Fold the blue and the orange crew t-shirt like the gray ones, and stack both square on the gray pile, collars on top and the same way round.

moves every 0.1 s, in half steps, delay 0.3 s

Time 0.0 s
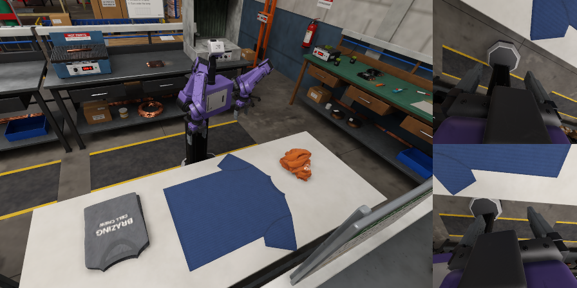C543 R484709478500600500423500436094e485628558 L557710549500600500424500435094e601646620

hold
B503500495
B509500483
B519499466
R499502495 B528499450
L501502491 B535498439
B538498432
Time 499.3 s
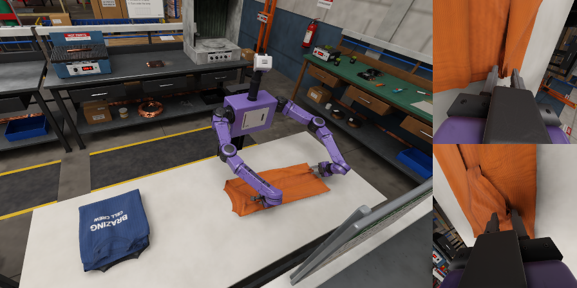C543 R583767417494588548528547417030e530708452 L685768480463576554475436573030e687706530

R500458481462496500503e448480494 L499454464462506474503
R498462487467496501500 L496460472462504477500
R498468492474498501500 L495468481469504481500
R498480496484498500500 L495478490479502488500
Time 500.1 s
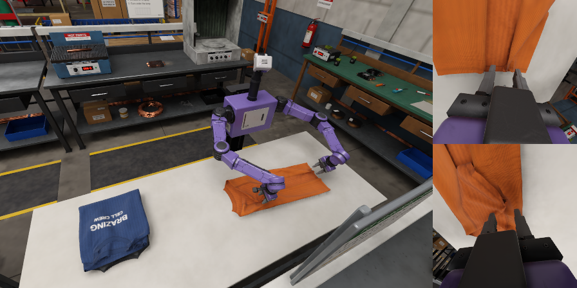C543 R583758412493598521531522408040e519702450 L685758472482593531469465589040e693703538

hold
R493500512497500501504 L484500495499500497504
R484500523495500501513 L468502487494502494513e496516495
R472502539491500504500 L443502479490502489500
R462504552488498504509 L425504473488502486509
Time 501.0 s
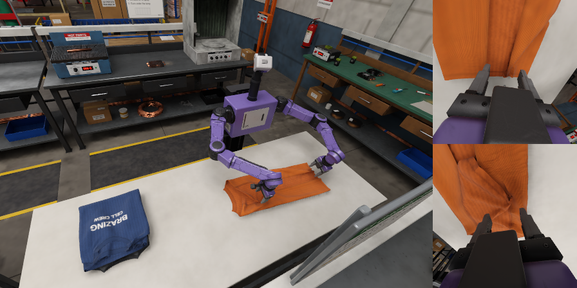C543 R580758416492598516531518407063e512701450 L679758469487596526469471590062e692705538

R471516543485500505500e456500511 L442514476483502482500
R475518537485500505509e466504510 L449516480483502482509
R480520530485498505500 L460520485484502481500
R486522522486498503504 L470522488484502481504
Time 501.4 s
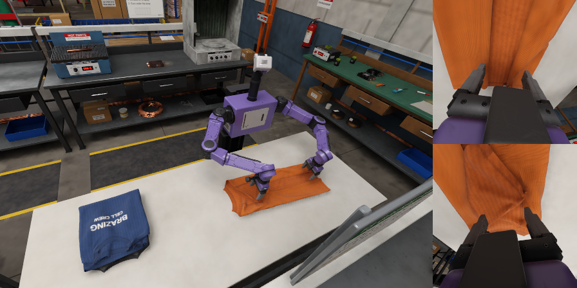C543 R574759425490599508532511406081e501702452 L667760464497598519467482593081e690708535

R491528515489498503500 L481528493484502483500
R495536509491500504500 L489536495488502488500
R498548503 L496548500
R499558502 L498556499
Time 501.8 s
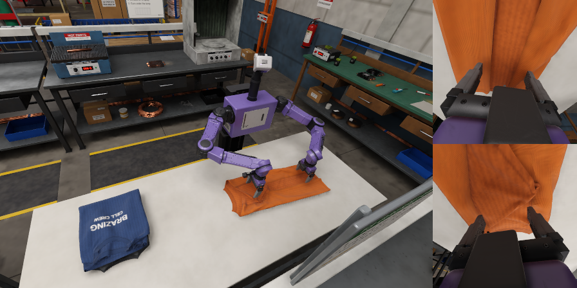C543 R570762430488599500532504405094e496702453 L660763462507599510467493594094e689710534

R500556500e502530504 L500556500
R500546500 L500546500
R500530500 L499530502
hold
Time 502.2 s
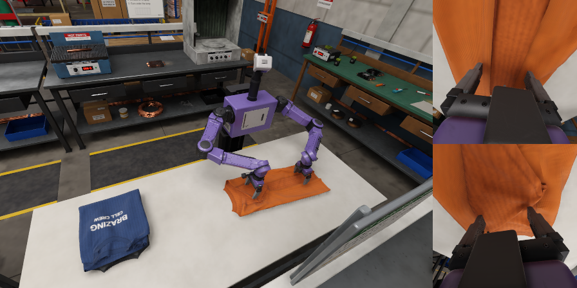C543 R570769431487599496532500405094e496705454 L658769461512599505467499595094e688714534

hold
hold
hold
hold
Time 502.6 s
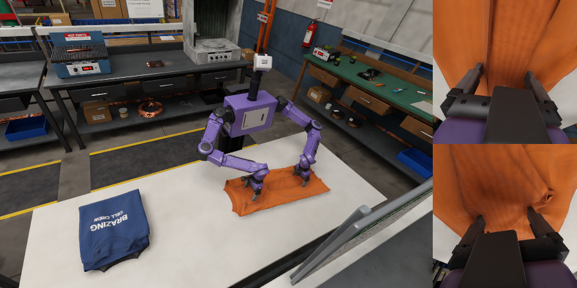C543 R570774431487599496532500405094e497708454 L658775461513599505467500595094e687716534

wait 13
R498504503500502500500 L502502497501502498500
R497504510500504500500 L502504492501506498500
R495504520500510500500 L506504487500510500500
R494504529500514500500 L509504482500516500500
R492504540502520501500 L511502474500520500500
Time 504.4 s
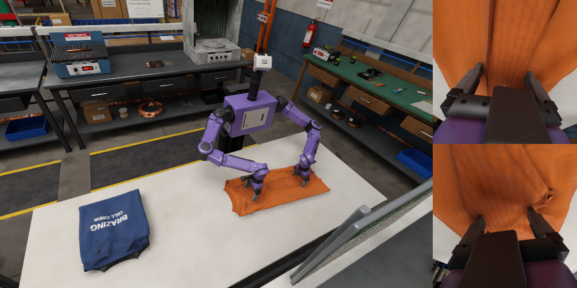C543 R570774431487599495532500405094e496708454 L658775461513599504468500595094e687716535

R491504546502524501500 L512502470500524500500
R492504551502526501500 L512502465500526500500
R493504554500528500500e488500504 L510502464500528500500
R495504555500528500500 L510502464500528500500
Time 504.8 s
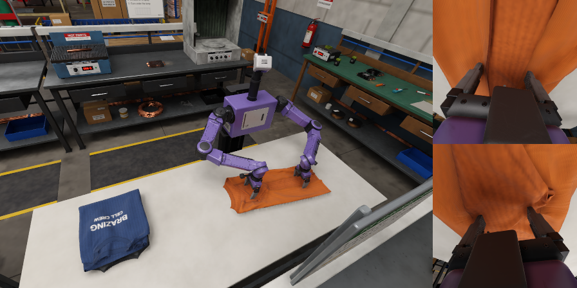C543 R569774436487599496525500403094e495707454 L659775459513599503475500597094e687716533

R496504556502528501500 L507502465500528500500
R496504556502528501500 L506502464498528499500
R499504556502528501500 L504504463498528499500
R499504556502528501500 L504504463498528499500
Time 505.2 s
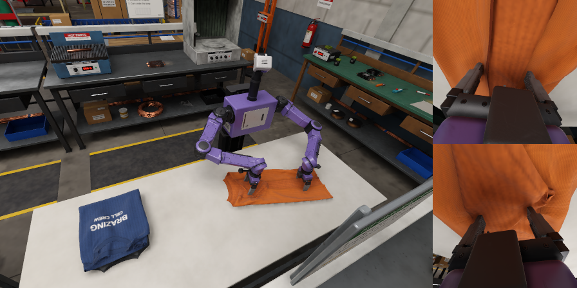C543 R568774444487599498509499400094e493706455 L661775453513599502491500600094e684714530

R502504555502528501500 L501502463500528500500
R504504551502526501500e503504499 L499502467501526498500
R505504545502522501500 L498502468500524500500
R503504537502518501500 L498502476500518500500
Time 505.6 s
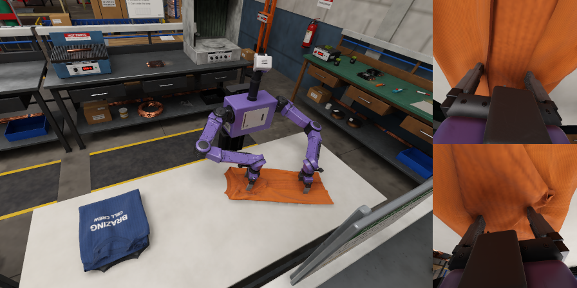C543 R568774452486599500496500400094e493705455 L661775448514599499504500600094e683714527

R502504527500514500500 L499504483500514500500
R500504519 L499504490
R501504510
R500504504502502501500
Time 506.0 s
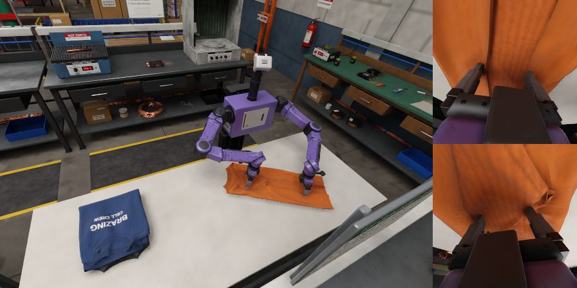C543 R568774458486599502485500401094e493705455 L661775444513599498515500599094e680713524

hold
hold
L501502498
hold
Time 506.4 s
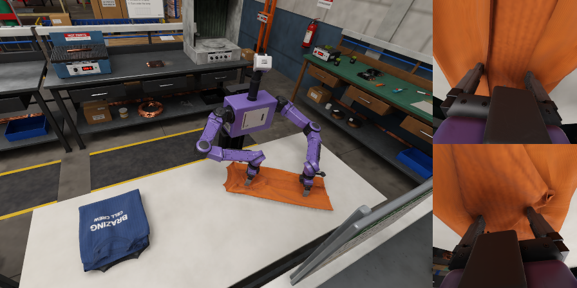C543 R569774460487599502482500402094e493705455 L661775443513599498518500598094e680713524

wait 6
R500504507500502500500 L499504497500502500500
R501504514500506500500 L499504495500506500500
R503504525500510500500 L497504489500510500500
R505504534502514501500 L493502484500516500500
R507504546502522501500 L490502478500522500500
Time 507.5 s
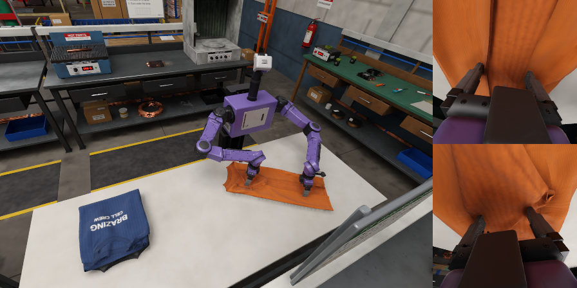C543 R569774460487599502481500402094e493705455 L661775443513599498518500598094e679713523

R510504557502526501500 L486502473500528500500
R513504567502530501500e520502494 L484502469500530500500
R516504570502532501500e527506493 L479502469498532499500
R517504571502534501500e530506493 L477502469500534500500
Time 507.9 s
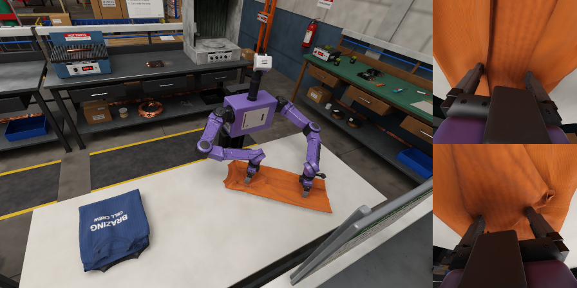C543 R569774465487599503473500404094e494705454 L659775440513599497526500596094e678713522

R520504571502534501500e533506492 L475502468500534500500
R523504570500534500500e536506491 L474502470500534500500
R526504569500534500500 L471502471500534500500
R527504568502534501500 L469504474498534499500
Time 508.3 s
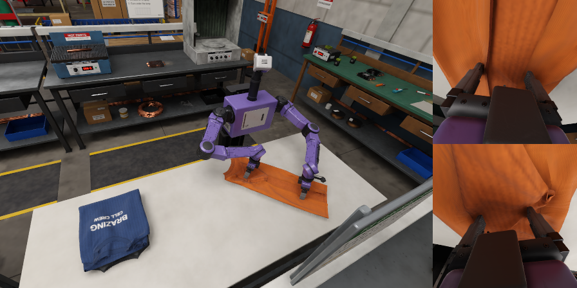C543 R572774476488599506456500410094e499705453 L656775435512599494544500590094e674712518

R528504566502534501500 L466502475498534499500
R530504565502534501500 L465502476500534500500
R531504564502532501500e553508494 L462502477500534500500
R534504563500532500500 L461502479500534500500
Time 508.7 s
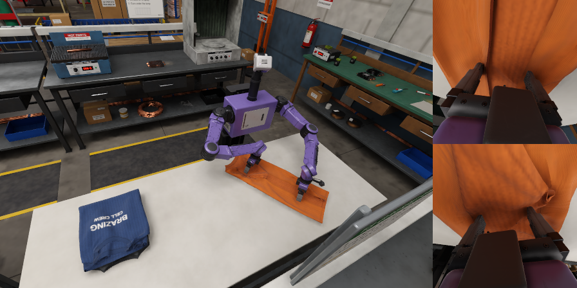C543 R576774485489599507442500418094e504705452 L652775432511599492557500582094e671711516

R536504560500534500500 L458502481500534500500
R539504559500534500500 L458502484500534500500
R539504554502534501500 L456502485500534500500
R540504553503532499500e559504503 L456502487500532500500
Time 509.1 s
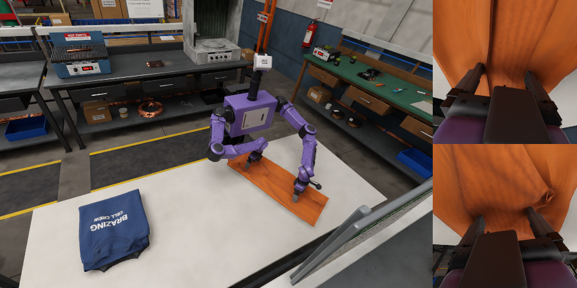C543 R581774495490599509429500429094e512705451 L646775428510599490571500571094e667711513

R540504550503532499500e555508505 L456502487500532500500
R538504544500530500500e552510506 L459502491500530500500
R534504540500528500500 L460502492500528500500
R530504532500522500500 L467502496500522500500
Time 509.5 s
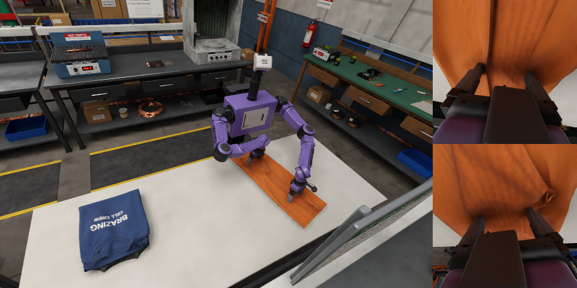C543 R587774503492599511418500443094e521705451 L640775426508599489582500557094e664711511

R523504523502518501500 L474502496500518500500
hold
hold
R502504504
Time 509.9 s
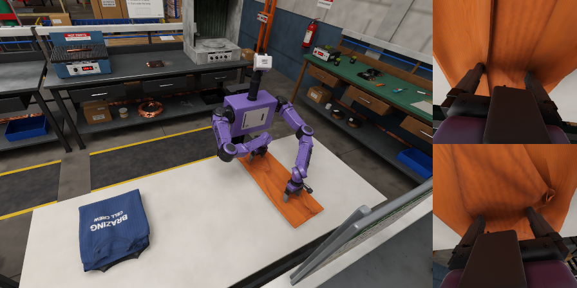C543 R592774509494599512411500455094e529706452 L634775425506599488589500546094e661710510

hold
R502504501500500500500
hold
R500500500 L500500500
R498484499 L500482500
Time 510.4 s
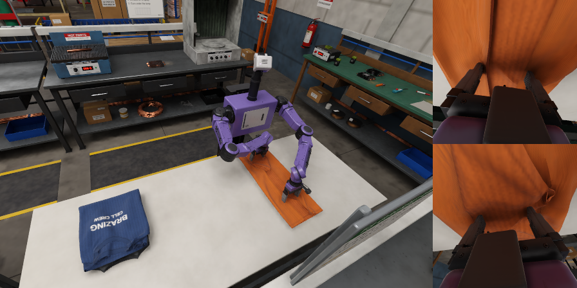C543 R593774510494599513409500458094e531706452 L633775425506599488591500542094e660710509

R499464495500498500497e493482496 L502464501500498500497
R494448482498490499500 L508448502502490501500
R490440466496482495497 L513442506504482505494
R484442441492472493500 L521446508508472507500
R479448415491466492496e431468491 L528454508509466508496
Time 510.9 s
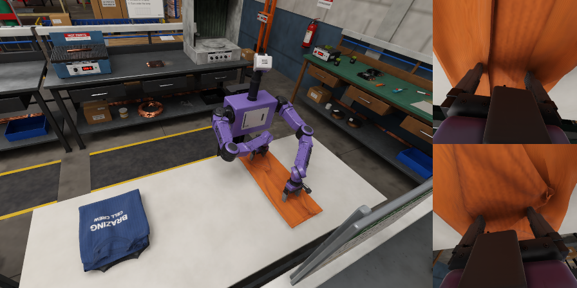C543 R593772510494599513409500458091e531704452 L633773425506599488591500542094e661709509

R476454389490460494500e414478492 L535464507510462506500
R476462371490460494497e408492498 L539470510512460507497
R480470364490460494500e410500501 L539476510512460507500
R486478365490460494496e422504504 L539482510509458508497
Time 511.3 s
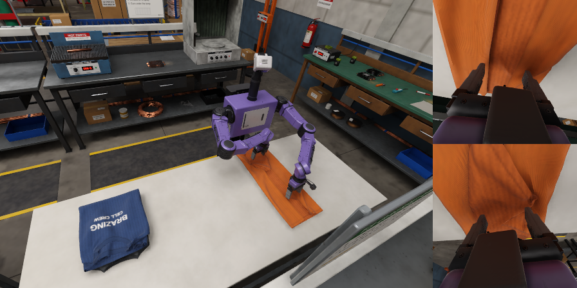C543 R591764503496600509415501447084e525699450 L635765426504599491585501553084e662705509

R495488373490458494500e445510506 L535488507506458506500
R503494383490456497497e466516505 L534494506504456505496
R511498390492456498500e479518504 L530496504501456503500
R516500393494454499497e492516502 L530498504497454501497
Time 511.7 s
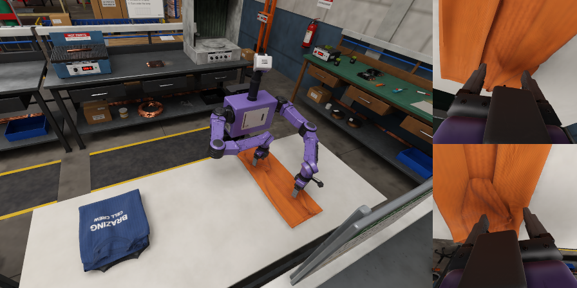C543 R588758483499600503428501430077e511698450 L641760427502600497572501570078e663703509

R519500392494454499500e502514501 L528498503496454500500
R520500395494454499497e509518501 L527498505496454500497
R523500397494454499500e516522500 L526498504496454500500
R525500398493454500497e519520500 L526498504496454500497
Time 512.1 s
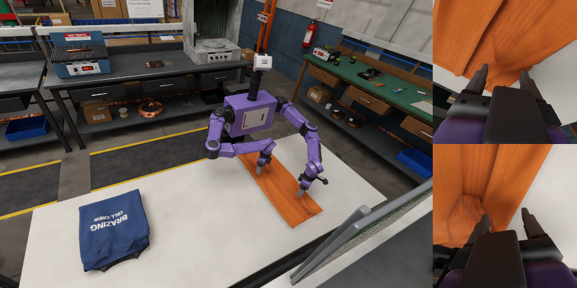C543 R589757465500600499446500416071e507701451 L646760428500600499553501585071e665703511

R529500398494454499500e526520499 L522498502496454500500
R531500399494454499497e533518499 L522498502496454500497
R533500403494454499500e538518500 L521500501496456500500
R537500405493454500496e545514499 L519500500496456500496
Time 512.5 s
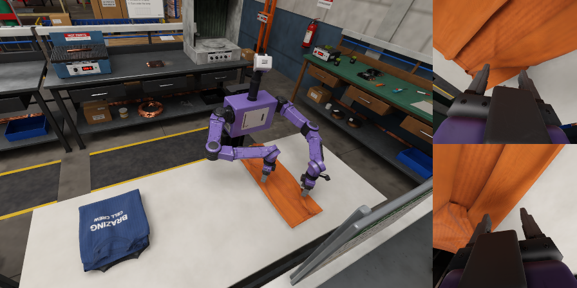C543 R593757449501600497469498405065e508703451 L650759429501600496531503595065e668704513

R539502409493454500500e551516501 L517500499495454501500
R544506412493454500497 L517502499493454500497
R548508414491454499500 L515504498492454502500
R550510418490454501497 L513506498492456502497
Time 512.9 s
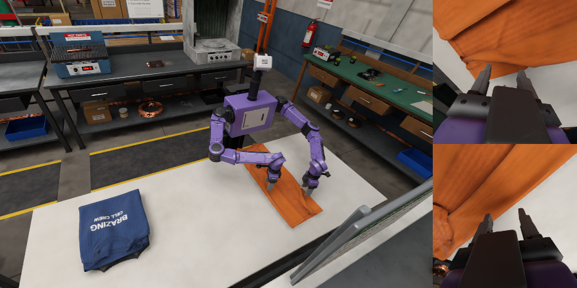C543 R598757434502600495493495400058e514706451 L654759429502600494507506600058e670705514

R552514419490454501500e571512510 L513508498492456502500e506522509
R553516425490456501500e576512514 L511508497493456500500
R549516434491462499500e571512515 L511508497493460500500
R540514449491470499500 L507506497493468500500
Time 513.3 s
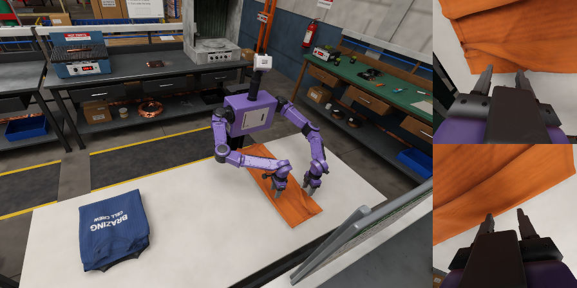C543 R604758420504600492517492402052e523708451 L656760428503600491483509598052e672707515

R527508467494480499500
R515504483496488500497 L501502498497490501497
R508500495498496499497 L500500500500496500497
R503498499498498499500
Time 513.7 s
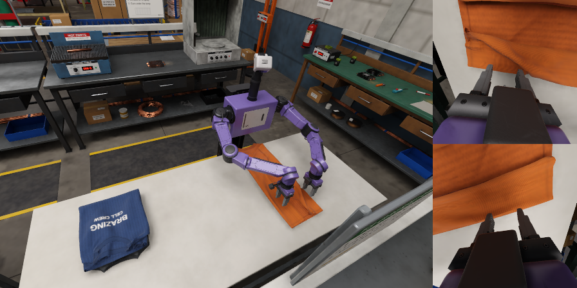C543 R612761410505599489537488408052e534709453 L658761428505599488462513592052e672710517

hold
hold
R500500500
hold
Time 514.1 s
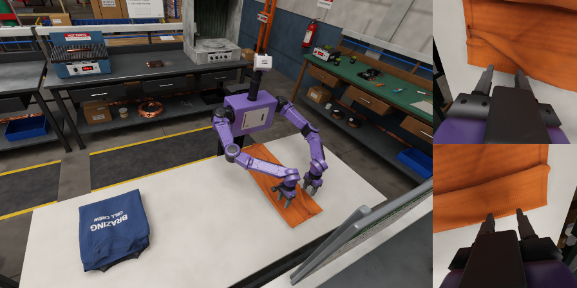C543 R614761408506599488542487410049e536709454 L658761428506599487458514590049e673710517

hold
B504500500
B516500500
B532500500
B546500500
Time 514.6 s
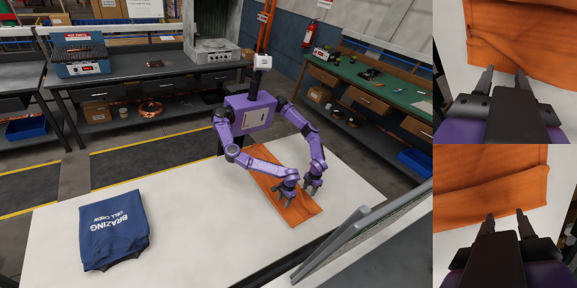C543 R614761407506599487542486410049e536709454 L658761428506599488458514590049e672710517

B551500500
B548500500
B537500499
R498492508 B521500499
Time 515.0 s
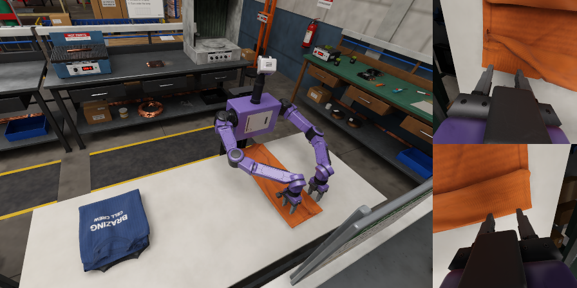C543 R619761395506599487542486410049e541709443 L664761415506599487458514590049e677710506

hold
hold
hold
hold
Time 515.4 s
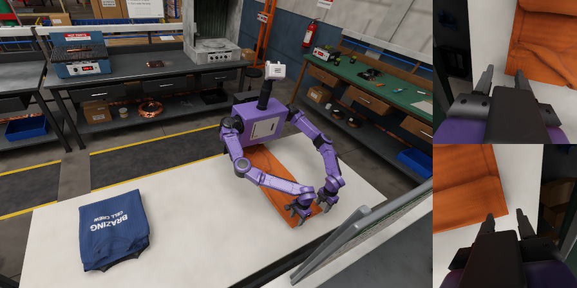C543 R625762381506599488542487410049e547709429 L669762402506599488458513590049e684710492

hold
hold
hold
hold
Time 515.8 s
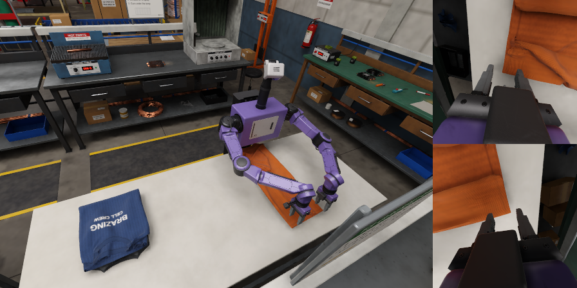C543 R625761383506599487542486410049e547709429 L669761403506599487458514590049e684710492

hold
hold
hold
hold
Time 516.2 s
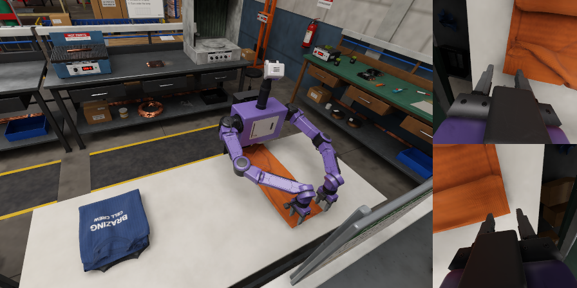C543 R625761383506599487542486410049e547709429 L669761403506599487458514590049e684710492

hold
R502504501502500501500 L499504502502500501500
R504512500503500502500 L500512500503500502500
R507522500507500504500 L499522502508500502500
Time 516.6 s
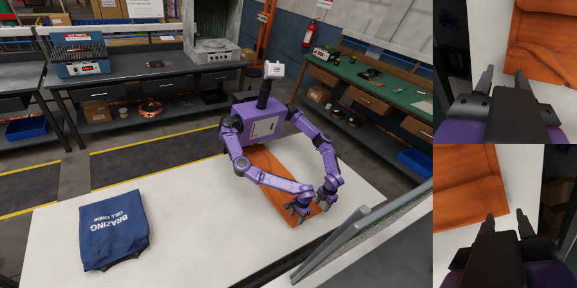C543 R625761383506599487542486410049e547709429 L669761403506599488458514590049e684710492

R509530501511500505500 L501530503511500505500
R508534502513500506500 L501536503513500506500
R508536502515500507497 L502538501515500507497
R506536501515500507500 L500538500515500507500
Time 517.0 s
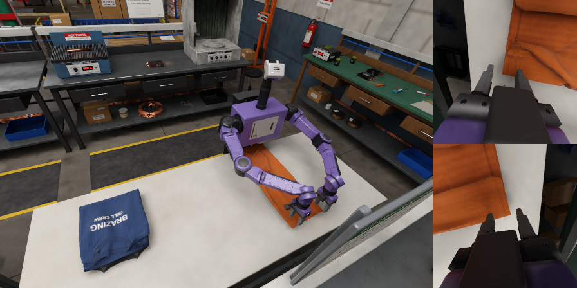C543 R625763383505599490542489410049e549709430 L669763403505599490458511590049e683711491

R502538501513500506500 L500538500513500506500
R502538501513500506500 L500538500511500505500
R499538502510500506500 L499536502511500505500
R500532500509500505500 L499532502509500505500
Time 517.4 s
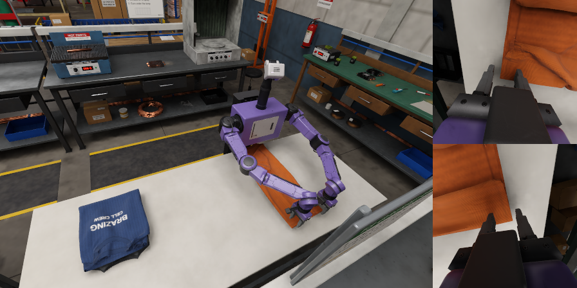C543 R626769383501600497542497409046e556710432 L669769403501600498458503591046e678711488

R499524502507500504495 L501524503507500504495
R498514503 L500516504
R499508506502500501495 L497508505502500501495
R496506507 L496504507
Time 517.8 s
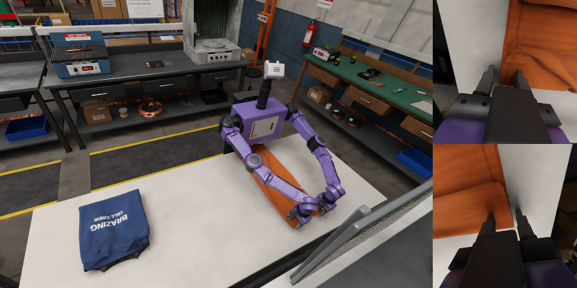C543 R626774383498600503542504409045e564710436 L669774403499600503458496591041e673712485

R496506507500500500495 L496502507500500500494
R496504507 L496502507
R496504507500500500494 L498502508500500500495
R495504509 L498502508
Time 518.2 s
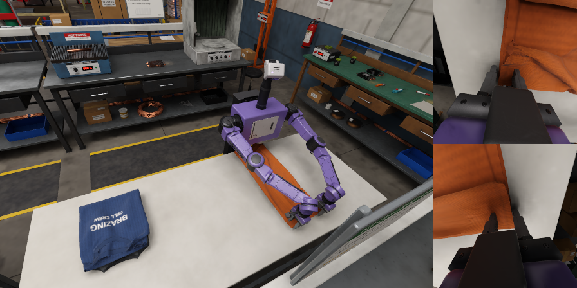C543 R626775384498600505542505409031e566710437 L668775404498600504458495591030e672712485

R495506509500500500494 L498502508502500501495
R495506509 L496502507
R495506509500500500494 L495502509500500500494
R495506509 L495502509
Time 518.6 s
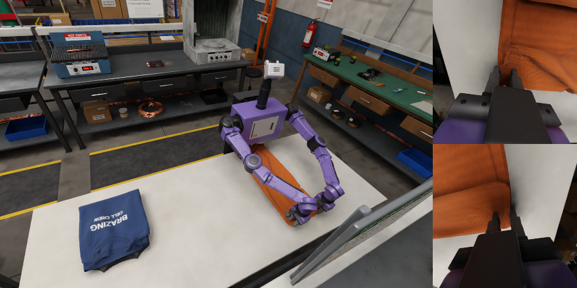C543 R626775385498600505542505410020e563711436 L668775405498600504458495591020e674713486

R495506509500500500493 L498504508500500500493
R495506509500500500493e484514495 L498502508500500500493
R495506509 L498502508500500500495
hold
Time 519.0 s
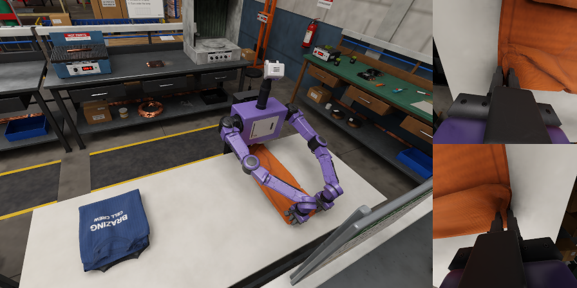C543 R625775386498600504542505410006e560711435 L667775407498600504458495591005e676713487

hold
hold
hold
hold
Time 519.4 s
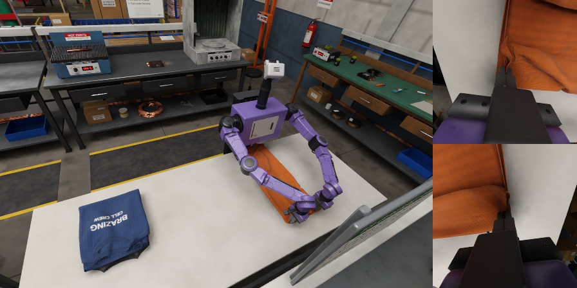C543 R625775387498600504542505410005e558713434 L667775408498600504458495591003e677714489

R499496502498500499500 L500494500
R498486503497500498500 L498484503497500498500
R497474505495500497500 L497472505493500496500
R495464509492500498500 L498464508491500495500
R495458511490500497500 L495458511489500495500
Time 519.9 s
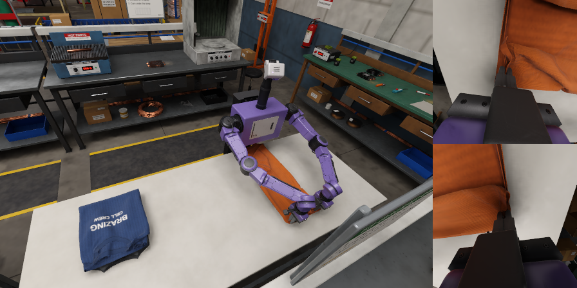C543 R624775387498600504542504410005e558713434 L667775408498600504458495591003e677714489

R493458515489500495500 L494456513489500495500
R492460516487500494500 L492458516489500495500
R490462520490500494500e450498486 L491460518489500495500
R490466520491500495500e457500490 L491466518491500495500
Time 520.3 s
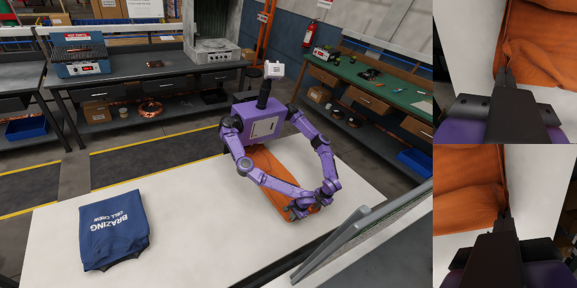C543 R624770389500600500542500409004e552712431 L666770409500600499458501591003e682713491

R492472516493500496500 L492474516493500496500
R495482511 L495484511
L499492506
hold
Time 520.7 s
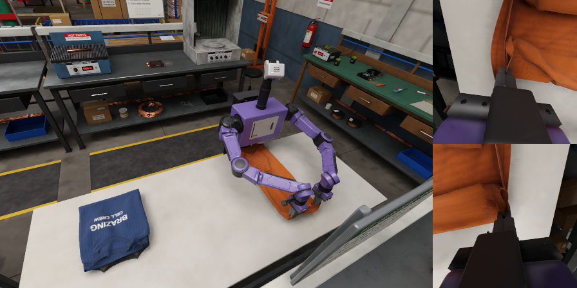C543 R623764391503600494542493410004e545711429 L665764412503600494458507591003e687712495

hold
hold
hold
R497492505498500499500 L497492505497500501500
R494482510 L497482510
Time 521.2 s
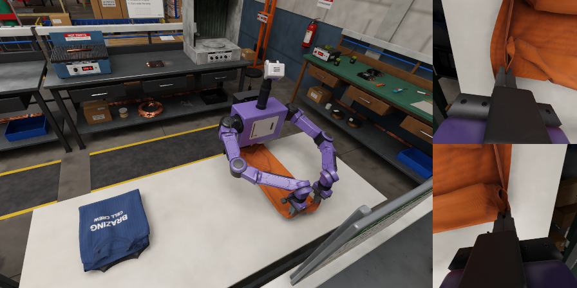C543 R622762392504600492542492410004e543711428 L665762413504600493458508591003e689711496

R490470517497500498500 L491470518496500500500
R487458525495502497500 L490458524495500497500
R484452530494500499500 L487452529495500497500
R483448532494500499500e467480492 L487450532495500497500
R484450535e471482494 L486450534495500497500
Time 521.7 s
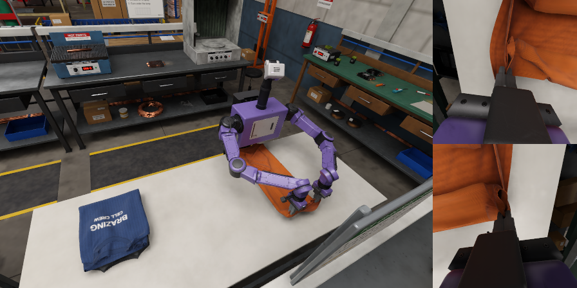C543 R622760393504600492542491410004e541710428 L664760414504600491458509590003e690711498

R484450535497500498500e471480494 L485452536
R483452536e473480495 L484452537
R480452537e473476495 L483452539
R481454540e474476496 L482452541
